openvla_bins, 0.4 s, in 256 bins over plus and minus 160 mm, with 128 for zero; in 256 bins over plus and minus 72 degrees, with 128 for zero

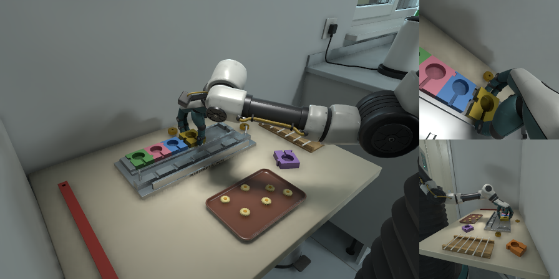R -50 -14 750, -7 82 57, -63 -48 61, 52, tips 15 12 124, 23 79 125, 6 79 126, -10 43 56, -22 41 51. Base. Camera 425, 2 -85 -53

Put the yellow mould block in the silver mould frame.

124 130 129 124 130 125 98 128 128 128 128 128 128 128 128 128 128 128 128 128 128 128 128 128 128
